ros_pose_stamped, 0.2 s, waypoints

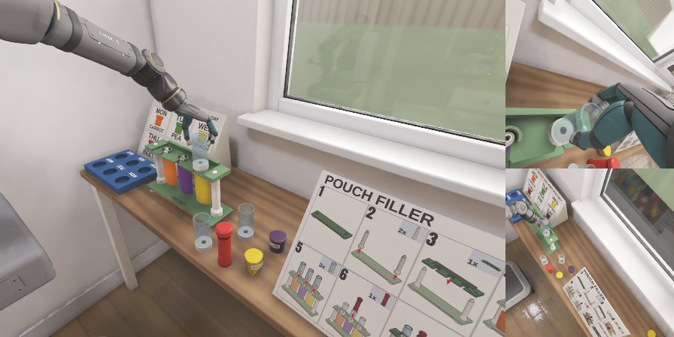R 565 -80 243, -1 1 -100, 73 -68 -1, 38, tips 13 13 105, 18 63 105, 4 63 105. Base. Camera 146 -572 532, 70 51 -51, 61 -79 4
pose: {position: {x: 0.5646, y: -0.0804, z: 0.2426}, orientation: {x: -0.917, y: -0.399, z: 0.000, w: 0.008}}
gripper: {position: 0.0376}
thumb: {thumb_x: 0.0134, thumb_y: 0.0131, thumb_z: 0.1046}
index: {index_x: 0.0181, index_y: 0.0633, index_z: 0.1053}
middle: {middle_x: 0.0035, middle_y: 0.0633, middle_z: 0.1050}
base: {forward: 0.0000, left: 0.0000, turn_left: 0.000}

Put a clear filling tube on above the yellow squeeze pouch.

pose: {position: {x: 0.5657, y: -0.0813, z: 0.2414}, orientation: {x: -0.992, y: -0.127, z: -0.001, w: -0.002}}
gripper: {position: 0.0226}
thumb: {thumb_x: 0.0154, thumb_y: 0.0273, thumb_z: 0.1025}
index: {index_x: 0.0174, index_y: 0.0544, index_z: 0.1038}
middle: {middle_x: 0.0040, middle_y: 0.0591, middle_z: 0.1042}
base: {forward: 0.0000, left: 0.0001, turn_left: 0.000}
